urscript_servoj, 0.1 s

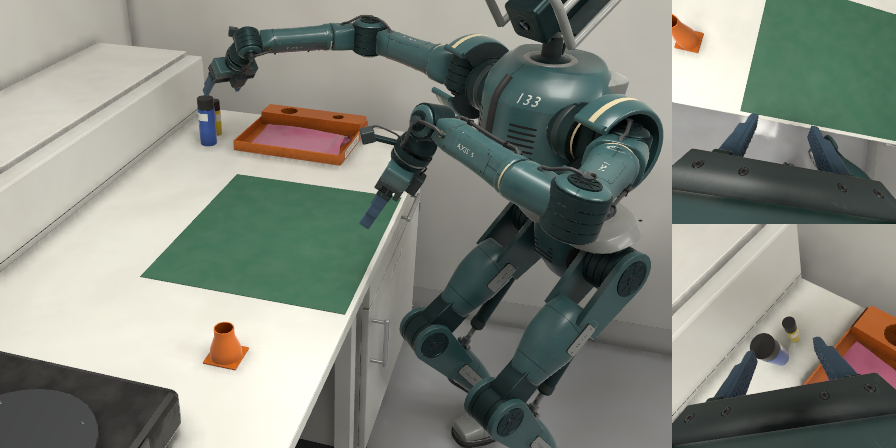R joints 104 76 -105 68 -127 76 -101, 466 -728 157, 15 -66 -74, -99 -15 -6, 78. L joints 96 37 -85 120 81 -74 42, 431 40 166, 34 -32 -89, -69 -73 0, 70. Torso joints 264. Base. Camera 1016 1086 824, -38 -78 -50, -90 44 1
servoj([1.8203, 1.3263, -1.8299, 1.1812, -2.2164, 1.3286, -1.7639]) # right
rq_move(73) # right
servoj([1.6802, 0.6490, -1.4764, 2.0960, 1.4084, -1.2985, 0.7278]) # left
rq_move(93) # left
set_torso([0.264])
set_base([0.000, 0.000, 0.0000])

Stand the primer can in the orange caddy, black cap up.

servoj([1.7612, 1.2179, -1.8442, 0.9888, -2.2505, 1.1538, -1.8921]) # right
servoj([1.6810, 0.6498, -1.4754, 2.0962, 1.4094, -1.2987, 0.7273]) # left
set_base([0.000, 0.000, -0.0001])
